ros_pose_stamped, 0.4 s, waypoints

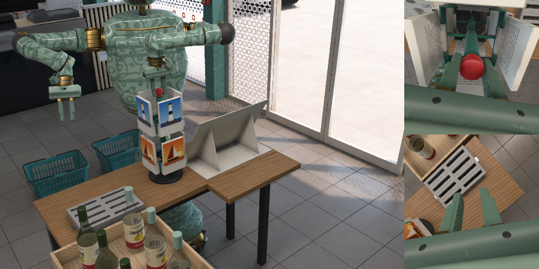R 520 -314 1145, 48 -1 -88, 0 -100 1, 26. L 382 39 1165, 0 -1 -100, 34 -94 1, 31. Base. Camera 1973 29 1772, -88 10 -46, 13 99 -3
right_pose: {position: {x: 0.5200, y: -0.3138, z: 1.1452}, orientation: {x: 0.969, y: 0.002, z: 0.246, w: 0.003}}
right_gripper: {position: 0.0257}
left_pose: {position: {x: 0.3815, y: 0.0388, z: 1.1647}, orientation: {x: 0.985, y: 0.172, z: -0.002, w: 0.004}}
left_gripper: {position: 0.0309}
base: {forward: 0.0000, left: 0.0000, turn_left: 0.000}

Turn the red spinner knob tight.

right_pose: {position: {x: 0.5200, y: -0.3141, z: 1.1452}, orientation: {x: 0.969, y: 0.002, z: 0.246, w: 0.003}}
left_pose: {position: {x: 0.3817, y: 0.0382, z: 1.1652}, orientation: {x: 0.956, y: -0.294, z: -0.006, w: 0.001}}
left_gripper: {position: 0.0242}
base: {forward: 0.0000, left: 0.0001, turn_left: -0.001}
